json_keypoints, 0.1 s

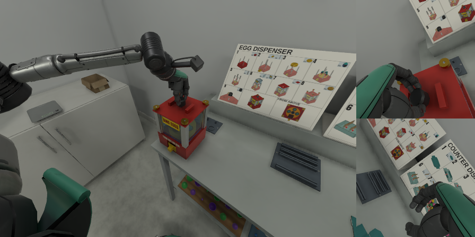R 461 -440 1091, -1 0 -100, 97 26 -1, 26, tips 15 26 124, 24 68 125, 7 68 125, -10 40 66, -21 39 59. L 515 215 1043, 3 -1 -100, -100 -2 -3, 28, tips 15 -26 124, 24 -68 125, 6 -69 125, -10 -43 56, -22 -42 51. Base. Head 25 34. Camera 134 37 1307, 67 35 -65, 42 -91 -5
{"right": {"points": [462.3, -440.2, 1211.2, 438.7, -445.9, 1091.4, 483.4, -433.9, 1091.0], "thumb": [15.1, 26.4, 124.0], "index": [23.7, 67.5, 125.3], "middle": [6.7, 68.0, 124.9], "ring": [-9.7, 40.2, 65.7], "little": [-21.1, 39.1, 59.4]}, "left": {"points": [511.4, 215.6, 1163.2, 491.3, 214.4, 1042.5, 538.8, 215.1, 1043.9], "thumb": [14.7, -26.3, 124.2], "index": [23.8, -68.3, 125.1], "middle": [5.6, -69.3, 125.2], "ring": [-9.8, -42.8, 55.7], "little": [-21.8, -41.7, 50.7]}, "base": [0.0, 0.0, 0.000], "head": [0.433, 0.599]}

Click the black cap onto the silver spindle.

{"right": {"points": [461.9, -440.3, 1211.9, 438.4, -446.0, 1092.0, 483.2, -433.9, 1091.7], "thumb": [14.9, 26.3, 124.0], "index": [23.7, 67.2, 125.3], "middle": [6.7, 68.1, 124.9], "ring": [-9.8, 40.4, 65.5], "little": [-20.9, 39.0, 59.5]}, "left": {"points": [510.8, 215.0, 1174.6, 498.5, 214.2, 1054.1, 531.2, 214.7, 1055.3], "thumb": [17.6, -58.4, 112.0], "index": [21.4, -52.1, 120.0], "middle": [5.6, -52.5, 118.9], "ring": [-10.0, -42.8, 55.8], "little": [-21.3, -41.5, 50.9]}, "base": [0.2, 0.0, 0.000], "head": [0.431, 0.599]}
